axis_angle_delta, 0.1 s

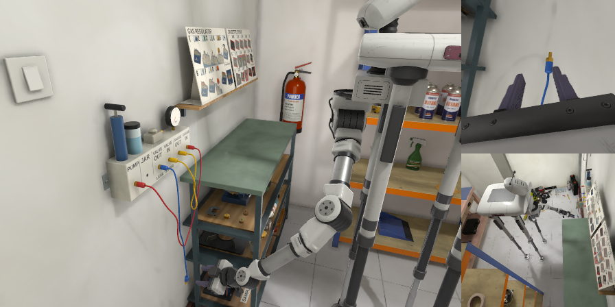R 661 365 522, 88 -14 -45, -7 90 -42, 46. Base. Camera 212 1122 1392, 37 -85 -38, -91 -41 1

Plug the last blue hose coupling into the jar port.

position: 0.5 0.2 -0.4; rotation: 1.00 -0.01 0.00 2.1
base: 0.0 0.0 0.0
